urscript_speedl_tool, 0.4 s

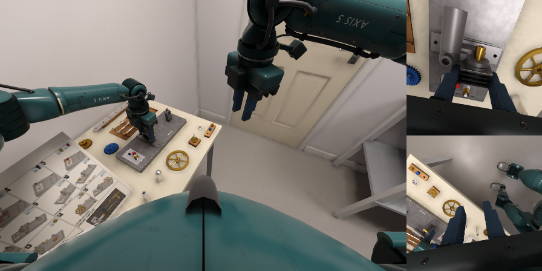R 94 251 288, 0 100 -1, 47 -1 -88, 28. L -239 501 425, -7 100 -6, 87 3 -49, 44. Base. Head 0 50. Camera 594, 0 77 64, 100 0 0

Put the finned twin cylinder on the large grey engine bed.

speedl(in_tool([0.000, 0.000, 0.000, 0.00, 0.00, 0.00]), a=5) # right
rq_move(191) # right
speedl(in_tool([-0.009, -0.002, 0.011, -0.05, 0.18, 0.00]), a=5) # left
rq_move(176) # left
set_base([0.000, 0.000, 0.000])
set_head([0.00, 0.00])
